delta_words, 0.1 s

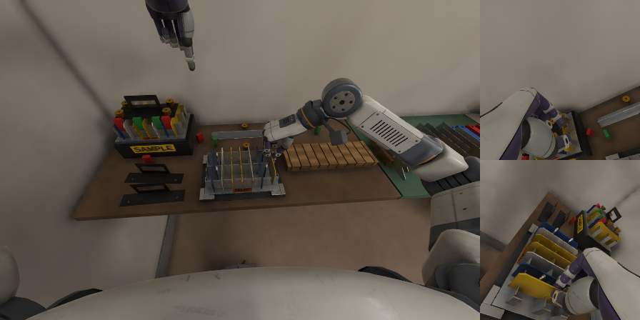R 94 372 315, -9 100 1, -99 -9 7, 0, tips 15 39 124, 17 51 125, 7 45 63, -10 43 56, -22 42 51. L -114 148 412, 0 100 0, 23 0 -97, 4, tips 15 -33 125, 15 -61 125, 6 -44 74, -10 -40 66, -21 -39 60. Base. Head -4 52. Camera 477, 0 78 62, 100 0 0

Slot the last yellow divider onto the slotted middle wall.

R down 4 near 1t501511496i502489496m500499501r500500500l500500500 L right 0 close 1t500500500i500500500m500500500r500500499l500500500
